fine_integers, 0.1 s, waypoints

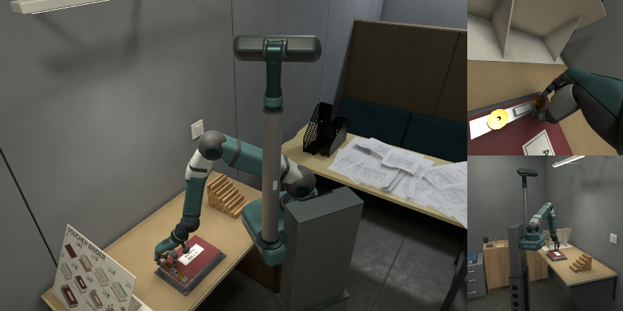R 208 503 66, -6 2 -100, 39 92 0, 22, tips 15 21 124, 15 73 125, 7 43 74. Base. Camera -771 536 1188, 79 -28 -54, -36 -93 -4
20789,50277,6613,-6156,-30198,-205,2176,1532,2129,12442,1539,7277,12548,663,4333,7381,0,0,0

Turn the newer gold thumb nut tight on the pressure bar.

20651,50298,6541,-6173,-30208,-191,904,1635,3247,12242,1640,6257,12348,663,4333,7181,8,0,-3
